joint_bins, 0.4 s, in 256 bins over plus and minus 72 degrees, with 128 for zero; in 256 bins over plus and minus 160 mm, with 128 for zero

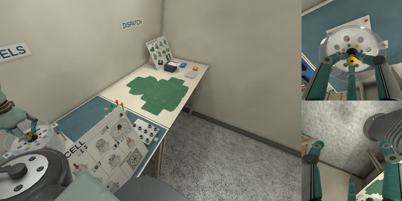R joints 5 115 20 106 -106 132 65, 308 -459 1300, 0 0 -100, 0 100 0, 142, tips 0 -82 147, 71 41 147, -71 41 147. L joints 75 128 -91 101 -111 91 -44, 72 679 1034, -1 0 -100, 98 19 -1, 22, tips 0 19 146, 16 -9 146, -17 -10 146. Torso joints 459. Base. Head 33 40. Camera 93 48 1504, 64 41 -65, 54 -84 0

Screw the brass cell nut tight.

128 128 128 128 128 128 128 255 128 128 128 128 128 128 128 128 128 122 128 129 129 133 122 77 14 128 136 132 139 121 134 117 122 134 128 128 128 128 128 128
